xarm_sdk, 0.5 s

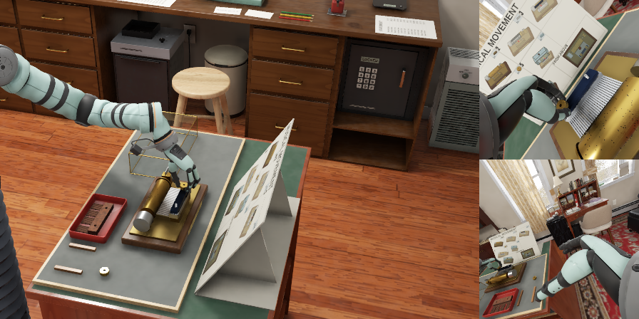R 411 -135 1079, -5 91 -41, 99 0 -10, 81, tips 13 -10 103, 18 89 104, 3 90 105. L 488 462 900, -1 1 -100, -98 -20 0, 15, tips 13 -27 104, 18 -55 105, 3 -55 105. Base. Camera 1328 -485 1894, -46 67 -58, 80 59 4
right.set_servo_cartesian([410.7, -135.4, 1079.3, -166.2, -64.9, 77.8])
right.set_gripper_position(850)
right.move_thumb(12.6, -10.3, 103.3)
right.move_index(17.8, 89.0, 104.3)
right.move_middle(3.4, 89.6, 105.3)
left.set_servo_cartesian([488.2, 461.7, 899.5, 179.8, 0.6, -78.6])
left.set_gripper_position(161)
left.move_thumb(13.4, -26.9, 104.0)
left.move_index(18.4, -54.6, 105.4)
left.move_middle(3.0, -54.8, 105.3)
base.move(0.0, 0.0, 0.0)

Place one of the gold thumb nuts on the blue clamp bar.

right.set_servo_cartesian([410.9, -135.7, 1079.2, -166.2, -64.9, 77.8])
left.set_servo_cartesian([487.9, 463.8, 899.7, 179.9, 0.4, -140.6])
left.set_gripper_position(3)
left.move_thumb(14.1, -34.9, 102.0)
left.move_index(17.7, -46.4, 103.1)
left.move_middle(3.9, -49.1, 103.3)
base.move(-0.1, 0.0, 0.0)
